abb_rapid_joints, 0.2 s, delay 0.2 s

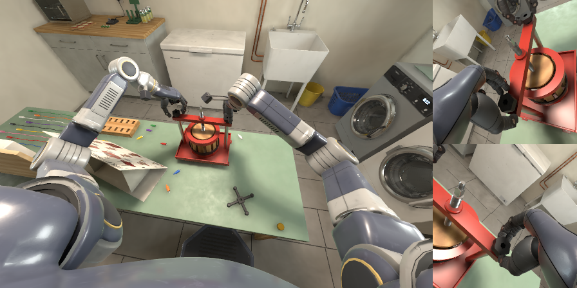R joints 8 69 -64 83 35 -87 48, 563 34 1033, 0 1 -100, 98 22 1, 24, tips 8 27 123, 25 66 125, 7 67 125, -10 43 56, -22 41 51. L joints 54 71 -64 76 87 -80 -37, 560 265 1033, -1 0 -100, -61 80 0, 45, tips 16 -17 124, 23 -76 125, 6 -76 125, -10 -40 66, -21 -39 60. Torso joints 619. Base. Camera 107 14 1470, 58 9 -81, 15 -99 0
T_ROB_R: MoveAbsJ [8.2,68.9,-63.9,83.3,35.4,-86.6,48.2], vmax, fine, tool0;
T_ROB_R: g_MoveTo 24.2;
T_ROB_R: Set_thumb [7.5,27.3,123.0];
T_ROB_R: Set_index [24.7,66.1,125.0];
T_ROB_R: Set_middle [7.4,66.8,125.2];
T_ROB_R: Set_ring [-10.2,42.8,56.3];
T_ROB_R: Set_little [-21.7,41.3,51.4];
T_ROB_L: MoveAbsJ [53.6,71.4,-63.7,76.3,86.9,-79.9,-36.8], vmax, fine, tool0;
T_ROB_L: g_MoveTo 44.6;
T_ROB_L: Set_thumb [15.5,-16.7,124.2];
T_ROB_L: Set_index [23.4,-76.3,125.1];
T_ROB_L: Set_middle [6.5,-76.3,125.3];
T_ROB_L: Set_ring [-9.8,-39.9,65.9];
T_ROB_L: Set_little [-21.0,-38.8,59.7];
Set_torso [618.5];
Set_base [0.0,0.0,0.0];

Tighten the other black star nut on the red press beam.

T_ROB_R: MoveAbsJ [2.1,69.8,-63.3,80.0,28.4,-96.6,64.5], vmax, fine, tool0;
T_ROB_R: g_MoveTo 7.0;
T_ROB_R: Set_thumb [24.9,59.7,109.9];
T_ROB_R: Set_index [21.0,48.5,119.0];
T_ROB_R: Set_middle [5.7,49.8,118.1];
T_ROB_R: Set_ring [-10.6,42.4,55.6];
T_ROB_R: Set_little [-21.2,41.3,51.4];
T_ROB_L: MoveAbsJ [53.7,71.3,-63.7,76.3,86.9,-79.9,-36.9], vmax, fine, tool0;
T_ROB_L: g_MoveTo 44.5;
T_ROB_L: Set_thumb [15.5,-16.5,124.2];
T_ROB_L: Set_index [23.4,-76.5,125.1];
T_ROB_L: Set_middle [6.5,-76.3,125.4];
T_ROB_L: Set_ring [-9.9,-40.1,65.4];
T_ROB_L: Set_little [-20.7,-38.8,59.7];
Set_base [0.1,0.0,0.0];
